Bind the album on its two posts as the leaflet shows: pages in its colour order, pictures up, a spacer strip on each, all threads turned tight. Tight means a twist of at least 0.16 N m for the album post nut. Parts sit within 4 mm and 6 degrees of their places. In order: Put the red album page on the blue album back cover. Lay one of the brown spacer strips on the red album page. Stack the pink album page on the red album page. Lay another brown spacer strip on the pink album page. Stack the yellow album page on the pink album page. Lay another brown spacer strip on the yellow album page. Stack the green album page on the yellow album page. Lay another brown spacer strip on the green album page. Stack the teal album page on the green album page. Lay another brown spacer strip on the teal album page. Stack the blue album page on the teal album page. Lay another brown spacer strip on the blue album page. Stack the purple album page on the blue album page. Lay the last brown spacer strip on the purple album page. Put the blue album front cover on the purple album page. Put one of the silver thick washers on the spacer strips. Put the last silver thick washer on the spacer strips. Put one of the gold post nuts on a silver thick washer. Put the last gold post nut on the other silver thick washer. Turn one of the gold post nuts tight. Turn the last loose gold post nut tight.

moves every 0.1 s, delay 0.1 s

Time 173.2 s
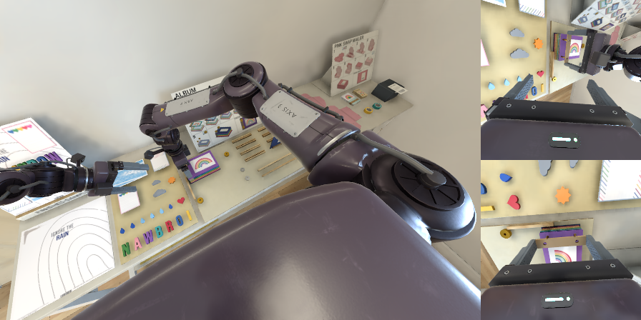C558 R439660337500600500448500585099e506558328 L414632310561571536561429536110e376549214 E469558

R502505500
R502507500
R502508499
R501509499
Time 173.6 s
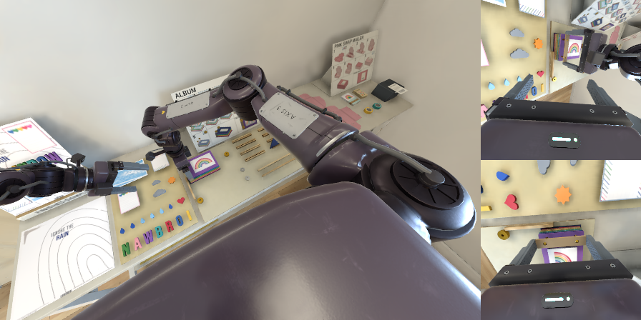C558 R439663337500600500448500585099e505560327 L414632310561571536561429536110e376549214 E469558

R501508500501500500511
R501505499
hold
hold
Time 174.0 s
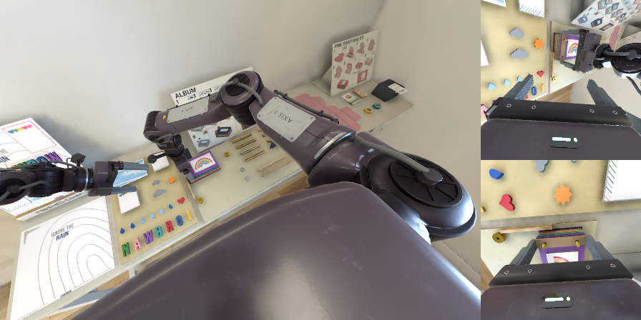C558 R439666337500600501448500585109e504562327 L414632310561571536561429536110e376549214 E469558

hold
hold
R502489499
R504477501
R516467508
